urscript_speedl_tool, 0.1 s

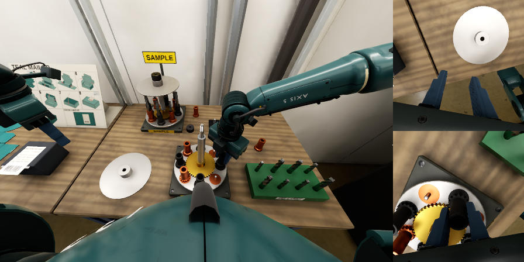R 90 390 249, 0 100 0, 68 0 -74, 26. L -359 257 225, 1 100 0, 85 0 -53, 36. Base. Camera 487, 0 72 69, 100 0 0

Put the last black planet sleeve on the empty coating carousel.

speedl(in_tool([0.000, 0.001, 0.020, 0.00, 0.00, 0.00]), a=5) # right
rq_move(254) # right
speedl(in_tool([0.000, 0.000, 0.000, 0.00, 0.00, 0.00]), a=5) # left
rq_move(172) # left
set_base([0.000, 0.000, 0.00])
